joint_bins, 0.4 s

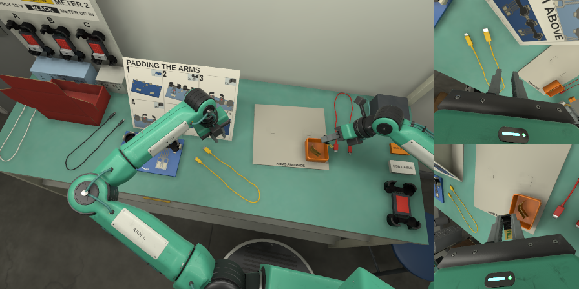R joints 87 34 -79 97 103 -71 34, 602 -28 131, 0 53 -85, 46 -75 -47, 17. L joints 116 69 -109 107 -67 83 78, 528 352 148, -1 -27 -96, 66 -73 20, 22. Torso joints 557. Base. Camera 145 271 996, 38 9 -92, 20 -98 -1

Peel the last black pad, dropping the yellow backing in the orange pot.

119 159 136 137 149 141 152 37 120 116 139 132 137 116 73 36 128 128 128 128
